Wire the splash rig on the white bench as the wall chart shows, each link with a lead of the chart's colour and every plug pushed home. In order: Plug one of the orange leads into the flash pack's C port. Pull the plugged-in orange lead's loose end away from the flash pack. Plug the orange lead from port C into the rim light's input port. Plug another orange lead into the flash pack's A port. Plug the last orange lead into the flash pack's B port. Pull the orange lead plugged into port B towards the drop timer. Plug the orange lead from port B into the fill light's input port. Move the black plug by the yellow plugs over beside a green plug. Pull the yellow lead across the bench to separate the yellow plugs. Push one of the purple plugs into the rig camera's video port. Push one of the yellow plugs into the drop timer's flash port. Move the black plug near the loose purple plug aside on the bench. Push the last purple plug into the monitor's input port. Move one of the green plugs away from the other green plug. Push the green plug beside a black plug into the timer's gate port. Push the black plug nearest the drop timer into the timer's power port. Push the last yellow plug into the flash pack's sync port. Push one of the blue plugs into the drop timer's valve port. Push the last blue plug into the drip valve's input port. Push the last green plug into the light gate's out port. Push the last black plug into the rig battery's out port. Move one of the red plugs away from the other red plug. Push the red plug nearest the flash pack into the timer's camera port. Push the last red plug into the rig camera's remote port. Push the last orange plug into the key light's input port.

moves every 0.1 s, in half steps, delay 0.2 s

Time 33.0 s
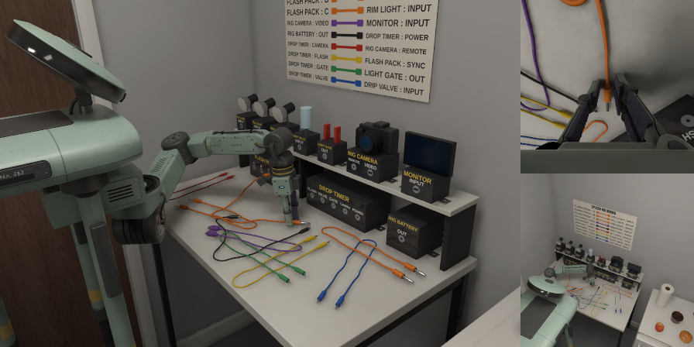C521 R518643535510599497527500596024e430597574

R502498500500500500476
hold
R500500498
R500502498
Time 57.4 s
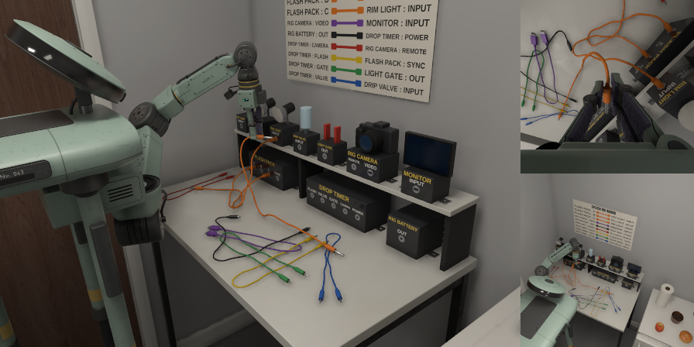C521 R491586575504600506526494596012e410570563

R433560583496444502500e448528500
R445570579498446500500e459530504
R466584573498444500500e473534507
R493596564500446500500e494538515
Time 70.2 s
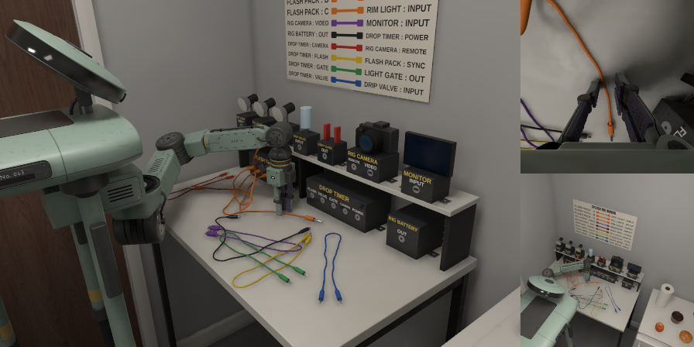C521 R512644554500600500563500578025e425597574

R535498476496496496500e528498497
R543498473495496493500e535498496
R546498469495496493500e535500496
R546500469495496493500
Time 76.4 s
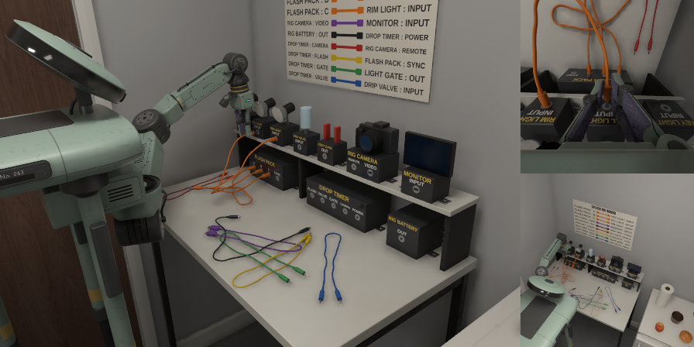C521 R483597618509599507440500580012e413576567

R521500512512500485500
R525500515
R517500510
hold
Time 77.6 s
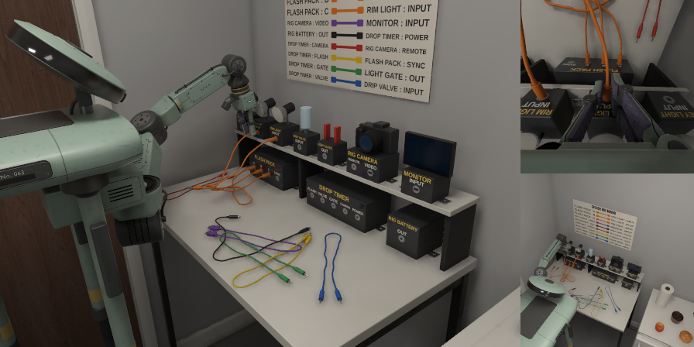C521 R487597621517598513439500579012e410577567

hold
R500500500
hold
hold
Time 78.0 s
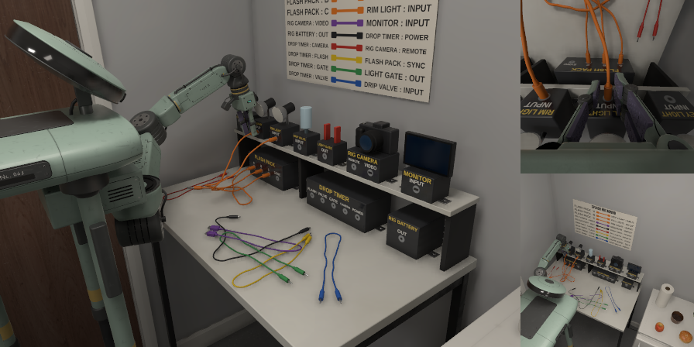C521 R487597620518598513440500580023e409577567

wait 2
R494486497
R487474489
R477468469
R476470447
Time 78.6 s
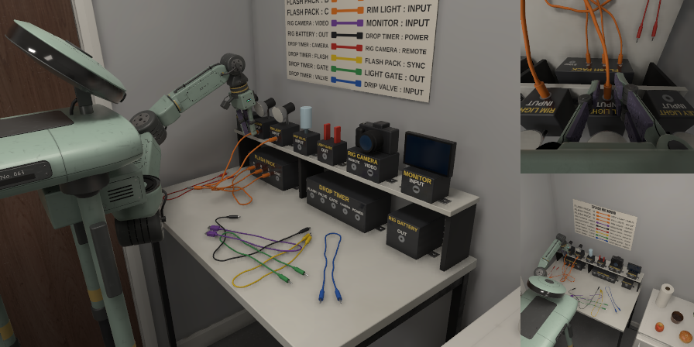C521 R486595620518598513440500580023e409577567

R499488415498500502500e465486486
R530510395e481488490
R547522384496500504500e496492496
R551526385496500504500e510492499
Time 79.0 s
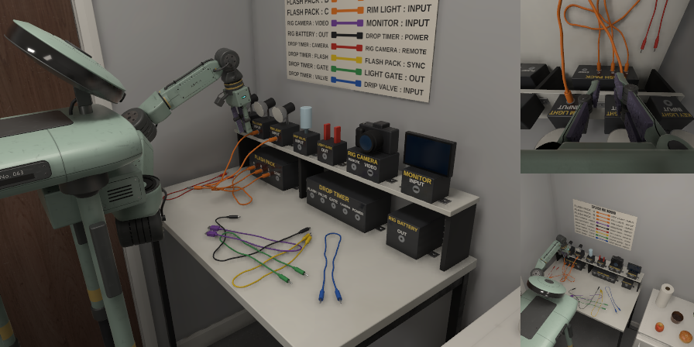C521 R484591606517598513440500580023e402574564

R552528387496500504500e520490500
R555528383496500504500e530488499
R554528387496500504500e545506511
R557530385496500504500e559514516
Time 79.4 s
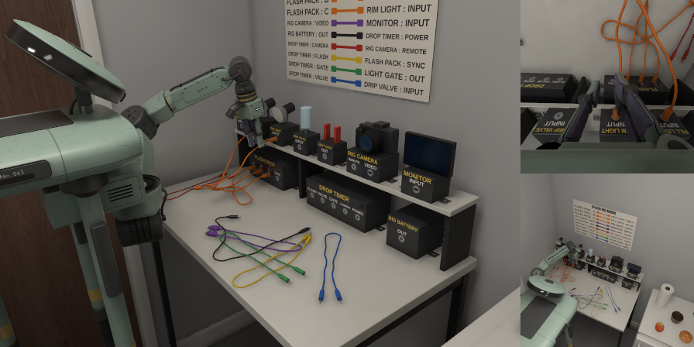C521 R495596581514598512439499579023e403572563

R556530387496500504500e561504509
R554528389496500504500e568506507
R554534389e579516511
R554542391496500502500e578510502
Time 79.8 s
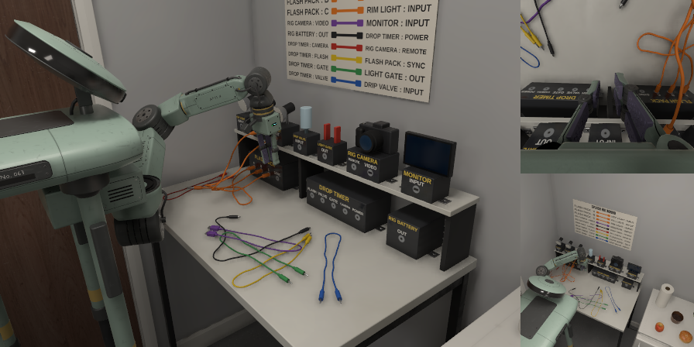C521 R507603556511599510439499579023e414572565

R549552399496500504500
R545562404496500504500e582530503
R541580416496500502500e578546508
R533596433496500502500e562544505
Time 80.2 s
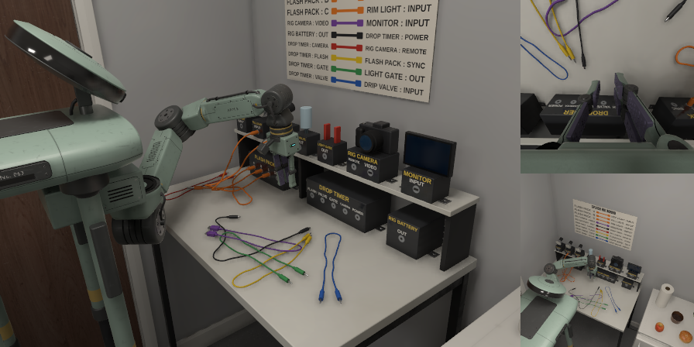C521 R518613533509599508439499579024e431574565

R518588460496500502500e536534504
R508568483
R502548496498500500500
R500530500
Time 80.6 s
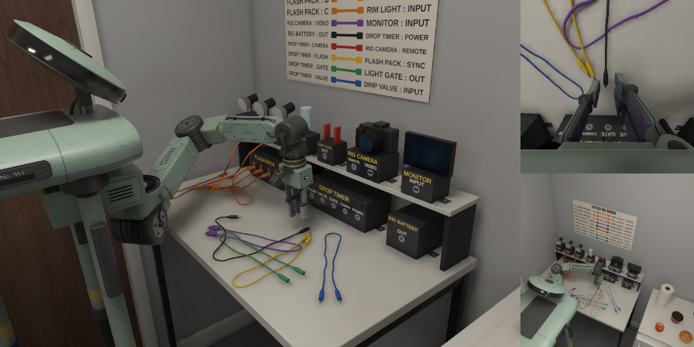C521 R524632520507600506439500579023e445582566

R500516500
R500508502
hold
hold
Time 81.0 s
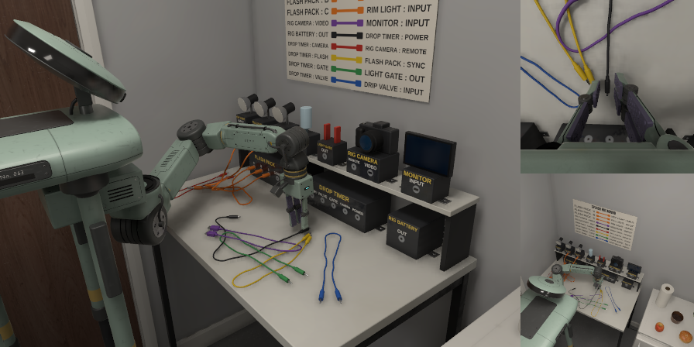C521 R525638520507600505439500579023e446586567

hold
R498506500500502500500
R496514500500504502500
R498516500
R500516500
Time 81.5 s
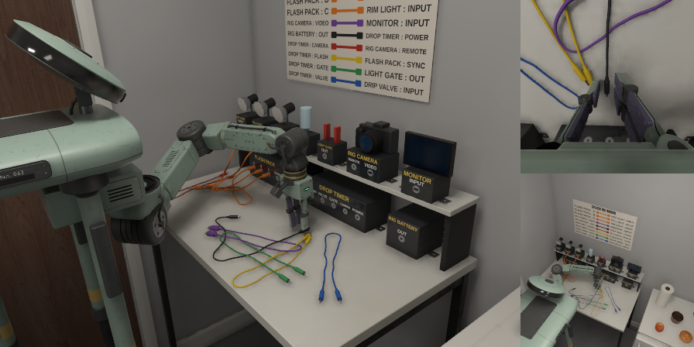C521 R524639520507600505439500580024e446587568

R500516500
R500516500500500500477
R500510498
R500504498
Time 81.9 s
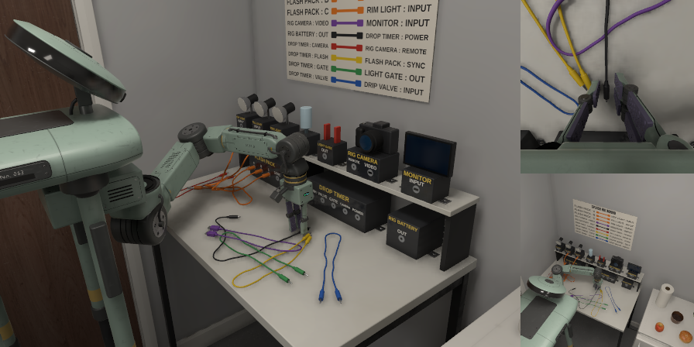C521 R524642520506600505440500580023e446589568

hold
hold
R498488496
R497472492500504500500e496482496
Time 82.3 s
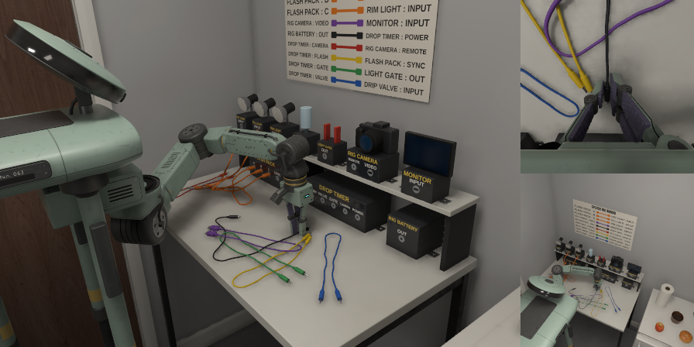C521 R524643520506600505440500580010e446589568

R496456479500518500500
R495450467500534500500
R498454445500550500500
R504466428500558500500e542494482
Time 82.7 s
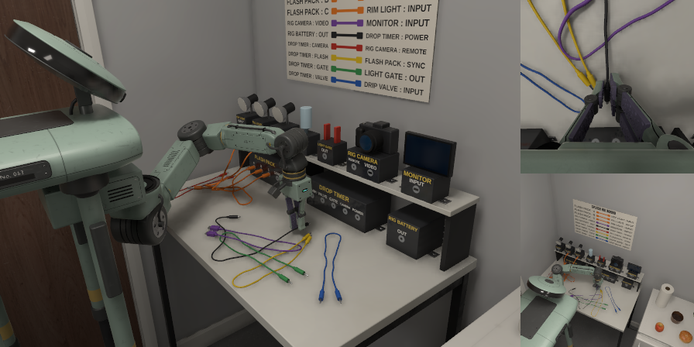C521 R524636517507600504448500586009e446587567

R507480416500564500500e555500478
R509492413500564500500e561506474
R511506415498562500500e561514474
R511518417498562500500e564520471
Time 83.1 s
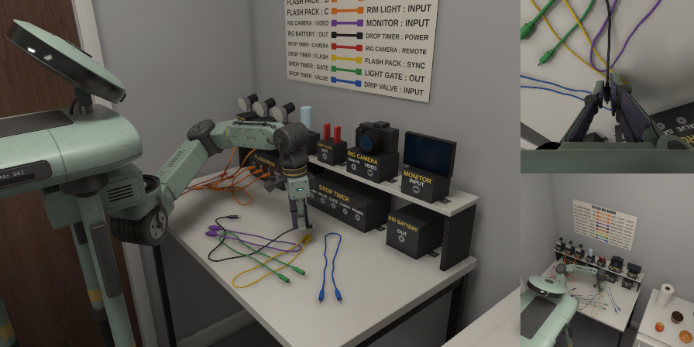C521 R524630501508600501490500600009e455585564

R511534421500562500500e561528472
R509546433500558500500e553534478
R505544456498544500500
R502536478498528500500
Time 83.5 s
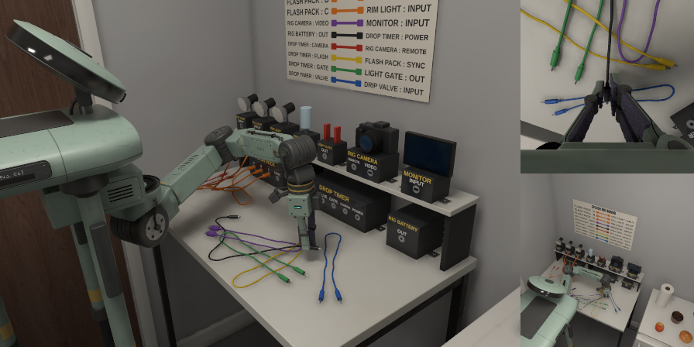C521 R527635483507600498537500593009e469589557

R501524490500514500500
R501516494500504500500
hold
R500502500
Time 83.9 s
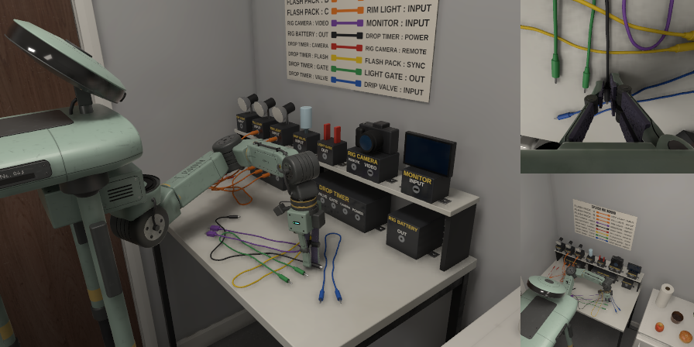C521 R527642478506600496554500584009e475595555

R500502500
hold
hold
hold
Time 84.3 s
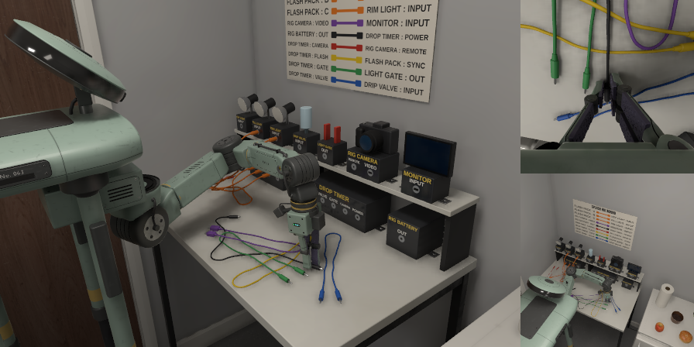C521 R527643478506600496553500585009e475596555

R500500500500500500511
hold
hold
hold
hold
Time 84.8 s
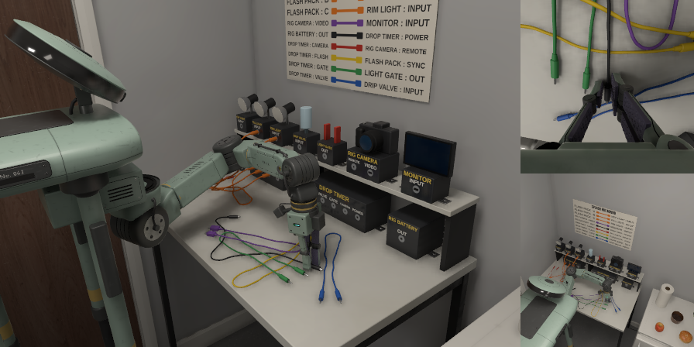C521 R527643478506600496553500585017e475596555

hold
hold
hold
hold
